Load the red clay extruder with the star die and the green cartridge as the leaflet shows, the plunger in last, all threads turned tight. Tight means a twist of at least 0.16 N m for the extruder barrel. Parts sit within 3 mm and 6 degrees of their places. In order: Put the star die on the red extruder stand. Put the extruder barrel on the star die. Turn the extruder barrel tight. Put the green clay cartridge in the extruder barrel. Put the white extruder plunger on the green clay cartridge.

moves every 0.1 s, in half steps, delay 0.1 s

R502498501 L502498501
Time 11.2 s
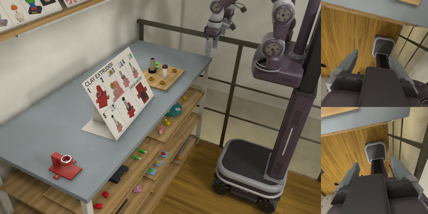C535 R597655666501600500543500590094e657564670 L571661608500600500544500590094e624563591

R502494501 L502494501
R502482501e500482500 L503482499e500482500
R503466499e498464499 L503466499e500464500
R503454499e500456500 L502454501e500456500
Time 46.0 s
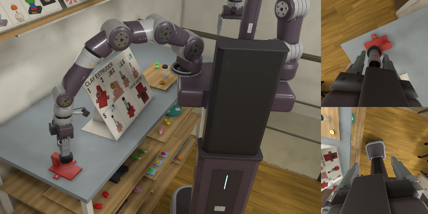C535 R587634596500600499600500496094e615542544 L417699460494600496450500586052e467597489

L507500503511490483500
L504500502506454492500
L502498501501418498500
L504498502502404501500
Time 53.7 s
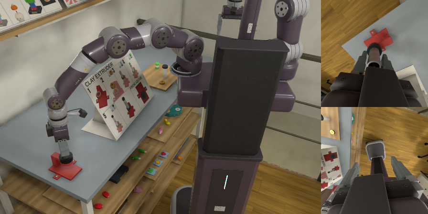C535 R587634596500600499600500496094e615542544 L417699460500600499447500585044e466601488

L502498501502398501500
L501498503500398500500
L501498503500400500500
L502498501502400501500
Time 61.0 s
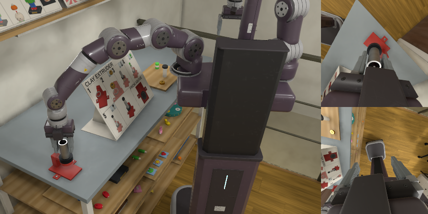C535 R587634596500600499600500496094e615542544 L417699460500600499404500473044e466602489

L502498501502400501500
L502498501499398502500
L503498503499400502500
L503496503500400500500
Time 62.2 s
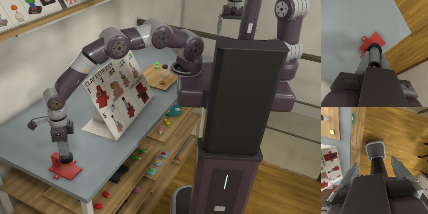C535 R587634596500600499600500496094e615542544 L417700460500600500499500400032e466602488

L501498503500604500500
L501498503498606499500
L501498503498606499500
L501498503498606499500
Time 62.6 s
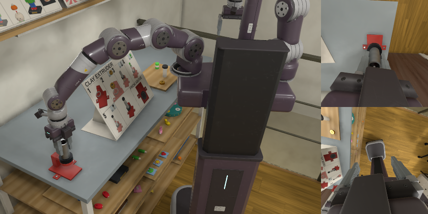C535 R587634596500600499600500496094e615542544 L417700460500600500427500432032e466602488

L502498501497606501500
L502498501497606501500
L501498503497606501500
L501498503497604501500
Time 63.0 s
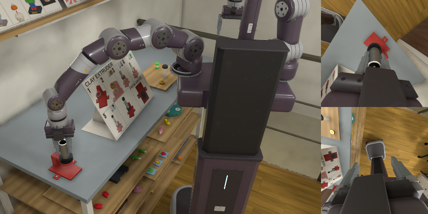C535 R587634596500600499600500496094e615542544 L417700460500600500400500508032e466602488

L501498503497604501500
L501498503497606501500
L501498503497606501500
L501498503497606501500
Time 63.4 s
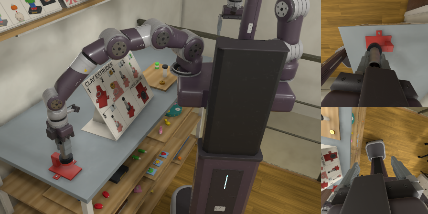C535 R587634596500600499600500496094e615542544 L417700460500600500437500578032e466602488

L501498503497604501500
L501498503499604502500
L501498503499606502500
L501498503497606501500
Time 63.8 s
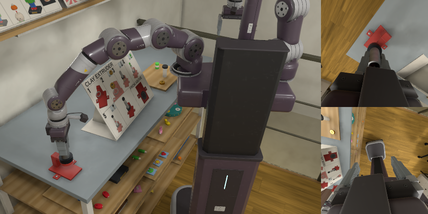C535 R587634596500600499600500496094e615542544 L417700460500600500514500599032e466602488

L501498503497606501500
L501498503497606501500
L501498503497606501500
L501498503497606501500
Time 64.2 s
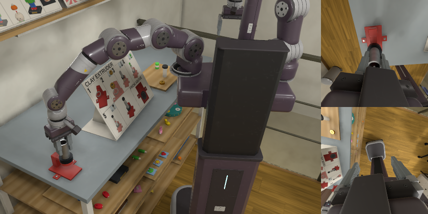C535 R587634596500600499600500496094e615542544 L417700460500600500582500558032e466602488

L501498503497606501500
L501498503497604501500
L501498503499606502500
L501498503499606502500
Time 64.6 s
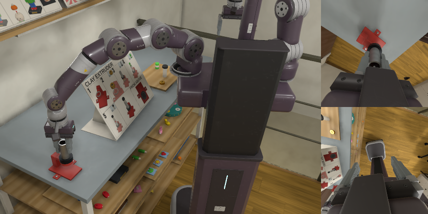C535 R587634596500600499600500496094e615542544 L417700460500600500598500480032e466603488

L501498503499598502500
L501498503499558502500
L501498503499520502500
hold
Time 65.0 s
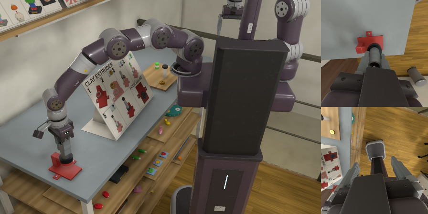C535 R587634596500600499600500496094e615542544 L417700460501600500571500430032e466603488

hold
L501498503499496502512
L501498503499486502500
L502496501499452502500
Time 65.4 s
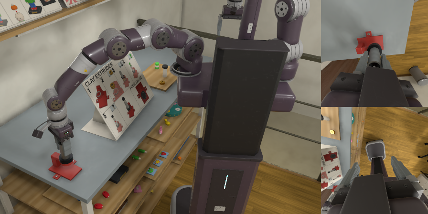C535 R587634596500600499600500496094e615542544 L417700460500600500573500431044e466603488

L502496501499418502500
L502498501500402500500
L502498501500400500500
L502498501500400500500
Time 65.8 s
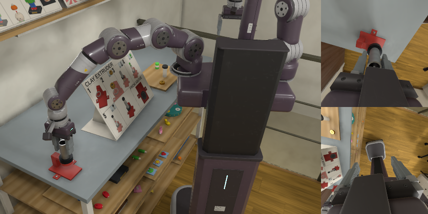C535 R587634596500600499600500496094e615542544 L417700460500600500599500487044e466602489

L504498502502402501500
L504498502501402503500
L502496501500400500500
L501496503500402500500
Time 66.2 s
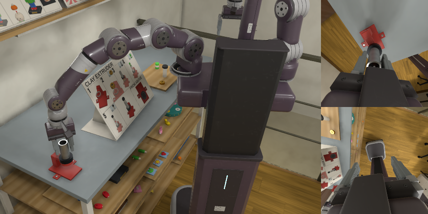C535 R587634596500600499600500496094e615542544 L417700460499600500581501559044e466602488

L501498503500402500500
L502498501502402501500
L502498501502402501500
L504498502500402500500
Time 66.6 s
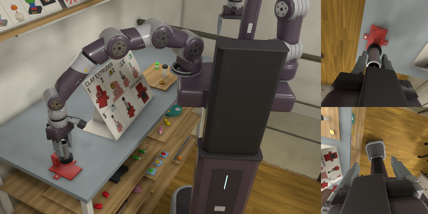C535 R587634596500600499600500496094e615542544 L417700460500600500517500599044e466602488

L504498502500402500500
L501498503500400500500
L502498501502404501500
L502498501501420503500
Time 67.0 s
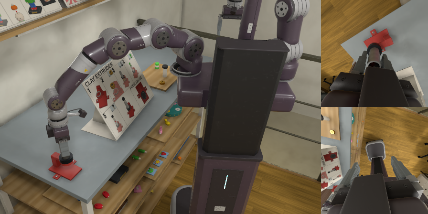C535 R587634596500600499600500496094e615542544 L417700460500600500444501583044e466602488

L502496501500442500478
L501496503500472500500
L501498503500504500500
L501498503500542500500
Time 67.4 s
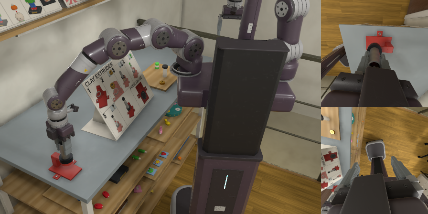C535 R587634596500600499600500496094e615542544 L417700460500600500419500558032e466602488

L501498503500576500500
L501498503500590500500
L501498503500592500500
L501498503500592500500
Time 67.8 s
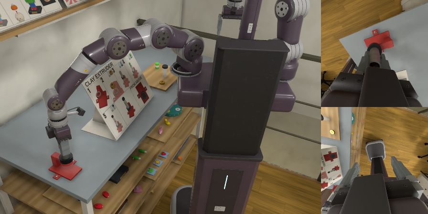C535 R587634596500600499600500496094e615542544 L417700460500600500462500593032e466602488

L501498503500588500500
L501498503498570499500
L501498503497552501500
L501498503497544501500
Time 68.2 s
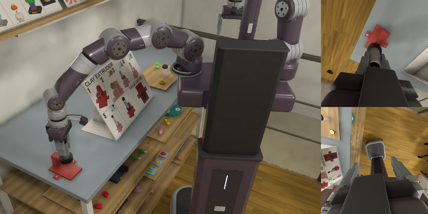C535 R587634596500600499600500496094e615542544 L417700460500600500521500598032e466602488

L501498503498544499500
L501498503497544501500
L501498503497544501500
L501498503497544501500
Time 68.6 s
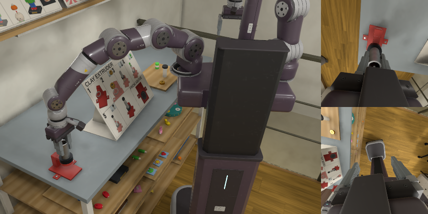C535 R587634596500600499600500496094e615542544 L417700460500600500552500586032e466602488

L501498503497542501500
L501498503497532501500
L501498503497522501500
L504498502500494500500
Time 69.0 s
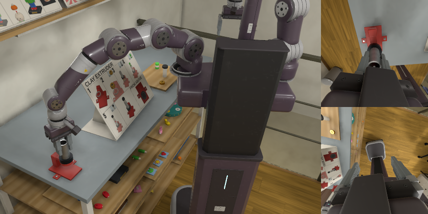C535 R587634596500600499600500496094e615542544 L417700460500600500572500569033e466602488

hold
hold
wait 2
L504498502500502500500
L504498502500504500500
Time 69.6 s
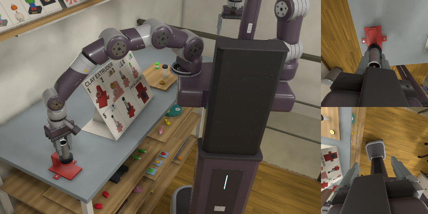C535 R587634596500600499600500496094e615542544 L417700460500600500570500571032e466602488

hold
L504498502500504500500
hold
hold
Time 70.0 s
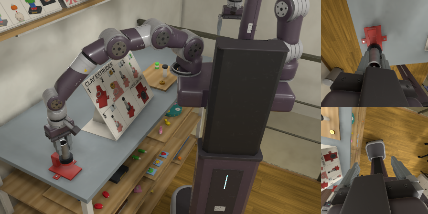C535 R587634596500600499600500496094e615542544 L417700460500600500571500570032e466602488

L504498502500502500518
hold
hold
hold
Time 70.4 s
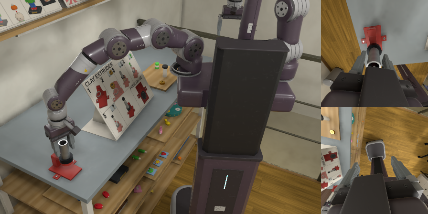C535 R587634596500600499600500496094e615542544 L417700460500600500571500570050e466602488

L500486500
L502466501
L504440506
L508416512500498500500
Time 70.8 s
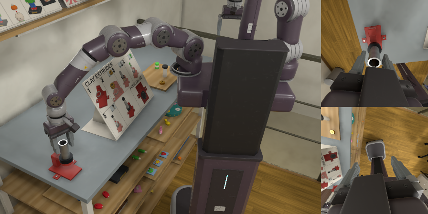C535 R587634596500600499600500496094e615542544 L417693460500600500572500570050e467597489

L519410527
L534422549500496500500
L545444568
L554464583501496498500
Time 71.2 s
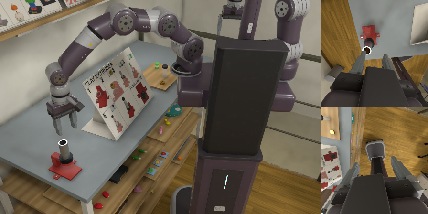C535 R587634596500600499600500496094e615542544 L424677470499600499570501571050e474578496

L559480587
L558486589
L558488591
L558488591501502498500
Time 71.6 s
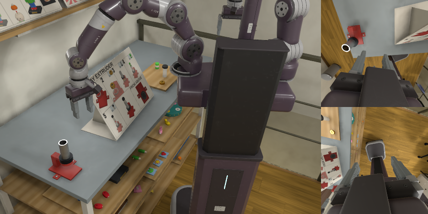C535 R587634596500600499600500496094e615542544 L437673492499600499569501572050e481566507

L557488593501506498500
L552488593503508499500
L550490594503510499500
L549490596501514498500
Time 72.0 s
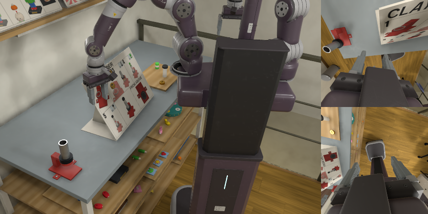C535 R587634596500600499600500496094e615542544 L447671510499600499573501568050e489559519

L547490595501516498500
L546490597503518499500
L545490594503520499503
L545490596503524499500
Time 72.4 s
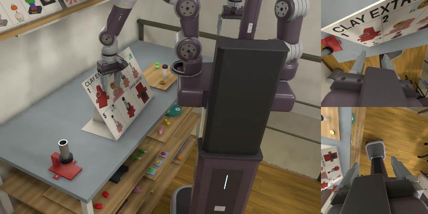C535 R587634596500600499600500496094e615542544 L456669531499600498582502558053e496555529

L545490596503524499500
L545490596503526497500
L546490597503528497500
L546490597503528499500
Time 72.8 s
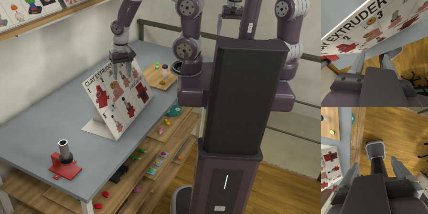C535 R587634596500600499600500496094e615542544 L466667552499600499592501540053e502553539

L545490596503526499500
L545490596503526499500
L545490596503524499500
L545492594503522497500
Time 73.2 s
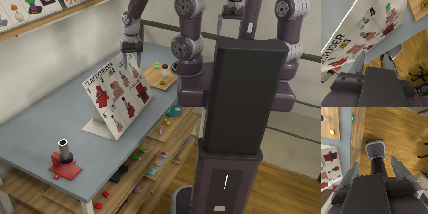C535 R587634597500600499600500496094e615542544 L475665574499600498598502522053e507552548

L543496596503522497500
L542500597503520499500
L541504599503516499500
L541508599503512499500
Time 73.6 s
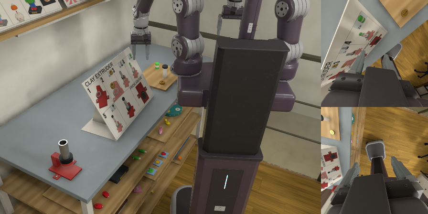C535 R587634597500600499600500496094e615542544 L483666595499600498600501507053e509555559

L538514598503510497500
L535520599507508499500
L533528598508504501500
L531532597513502501500
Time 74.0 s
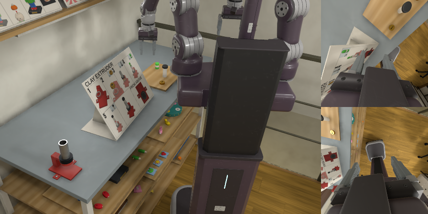C535 R587634597500600499600500496094e615542544 L490670617499600501600501502053e511563573

L529536597514500502500
L526540593514496502500
L524544594515496500503
L521548591515494500500
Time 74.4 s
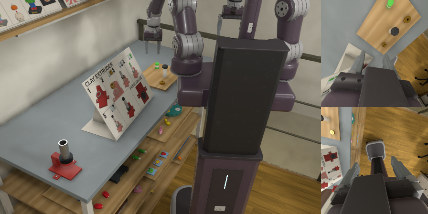C535 R587634597500600499600500496094e615542544 L496679638498600510600502503056e512574585

L520552588514494502500
L519556590514492502500
L518556587514492502500
L516554587515492500500
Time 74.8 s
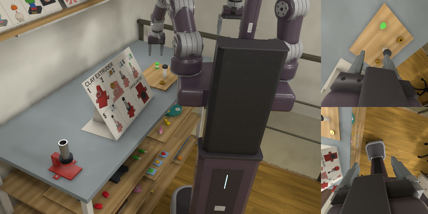C535 R587634597500600499600500496094e615542544 L499692658496598518600502509056e514591596

L517554585513490499500
L517554585513490499500
L516546571513492501500
L511536546511494500500
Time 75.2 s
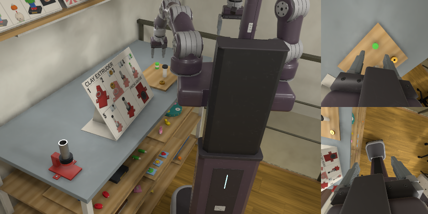C535 R587634597500600499600500496094e615542544 L502704677495597525599501517056e516612604

L507522525508496501500
L502508510
hold
hold
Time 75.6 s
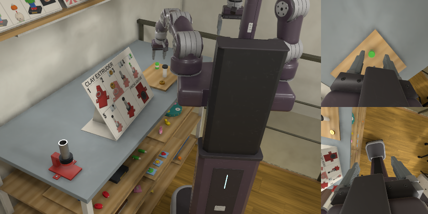C535 R587634597500600499600500496094e615542544 L503707680494596528598501518056e517618604

hold
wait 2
L502498496
L502498494
hold
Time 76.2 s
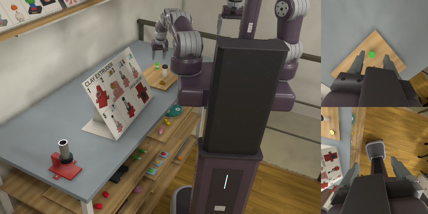C535 R587634597500600499600500496094e615542544 L503707680494596528598501518056e517617604

hold
hold
L496508498501498498497
L491520501501498498492
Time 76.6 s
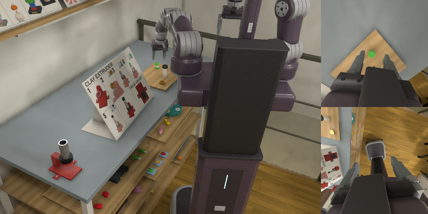C535 R587634597500600499600500496094e615542544 L502708680495596528598500519053e517618604

L490530502
L493538501502498501500
L496532498
L501518498
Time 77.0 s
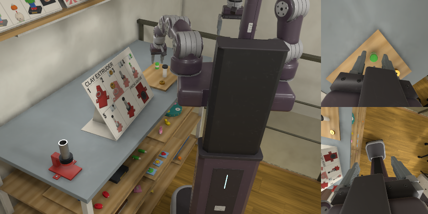C535 R587634597500600499600500496094e615542544 L500715681494596528598500520048e516627604

L502508496
L501500498502500501497
hold
L502496496500500500472
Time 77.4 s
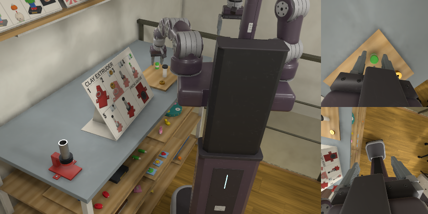C535 R587634597500600499600500496094e615542544 L500717681494596529598500520045e516629604

hold
hold
hold
L501494498500500500495
L500478494
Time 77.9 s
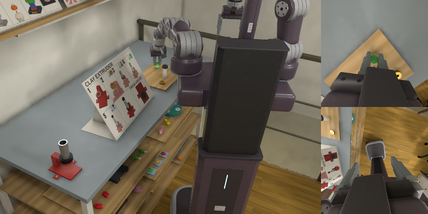C535 R587634597500600499600500496094e615542544 L500717681494596529598500520023e516628604

L501462483
L496448453494498498500
L491442423488496497500
L491442407486496498500
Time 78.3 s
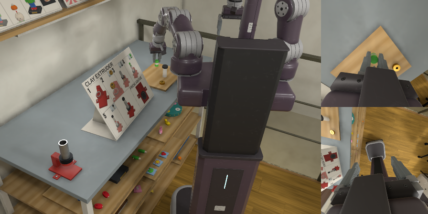C535 R587634597500600499600500496094e615542544 L499707671495596526598499521023e514609602

L490444403486496498500
L488444402486494497500
L488446402486494497500
L487446400484492496500
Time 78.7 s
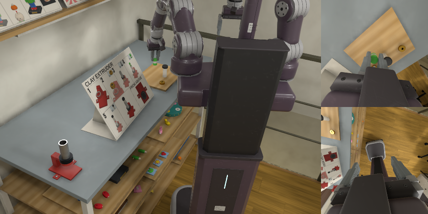C535 R587634597500600499600500496094e615542544 L497695650496598518597499525023e512588593

L487448401484492496500
L486452403486490497500
L483454400486488497500
L479456398484488496500
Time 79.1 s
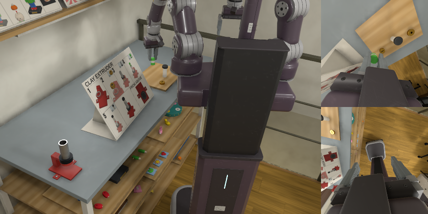C535 R587634597500600499600500496094e615542544 L493684629498600509594499533023e510574582

L477458398484486496500
L475464399488482497500
L471468397492478499500
L468470398494476498500
